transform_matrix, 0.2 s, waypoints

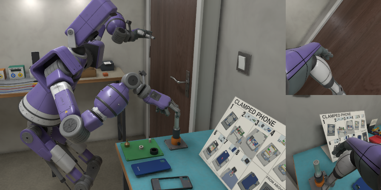R 572 -222 189, 27 45 -85, 90 -44 6, 86, tips 15 -7 124, 23 94 126, 7 94 125, -10 40 66. L 443 297 447, 94 27 -22, 25 -96 -10, 96, tips 15 12 123, 21 -106 124, 4 -106 125, -13 -107 122. Base. Camera 612 -1295 664, -13 93 -35, 99 14 0
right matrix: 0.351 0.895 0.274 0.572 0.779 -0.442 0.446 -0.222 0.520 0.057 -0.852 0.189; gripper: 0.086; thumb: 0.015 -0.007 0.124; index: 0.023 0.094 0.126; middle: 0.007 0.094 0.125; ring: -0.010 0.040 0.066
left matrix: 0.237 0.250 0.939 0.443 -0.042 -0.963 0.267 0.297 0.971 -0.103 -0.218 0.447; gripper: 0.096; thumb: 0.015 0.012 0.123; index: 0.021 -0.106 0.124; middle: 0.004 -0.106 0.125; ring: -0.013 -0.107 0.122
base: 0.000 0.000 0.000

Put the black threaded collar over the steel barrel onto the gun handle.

right matrix: 0.252 0.942 0.220 0.565 0.850 -0.324 0.415 -0.228 0.462 0.082 -0.883 0.174; gripper: 0.067; thumb: 0.015 0.003 0.125; index: 0.023 0.083 0.126; middle: 0.007 0.082 0.125; ring: -0.010 0.040 0.065
left matrix: 0.237 0.250 0.939 0.443 -0.041 -0.963 0.267 0.297 0.971 -0.102 -0.218 0.447
